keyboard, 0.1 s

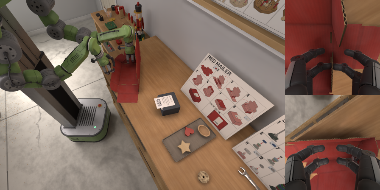R -245 777 767, 33 94 11, -2 -11 99, 26, tips 18 -25 131, 18 17 130, -18 17 131, -18 -17 131. L -119 836 919, 1 100 0, 5 0 100, 46, tips 18 36 138, 18 -26 141, -18 -7 130, -18 8 127. Base. Camera 870, -3 82 57, 100 4 0

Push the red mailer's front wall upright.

R> a16 f6 w11 i2 l2 x11 thumb 0 5 0 middle 0 -1 0
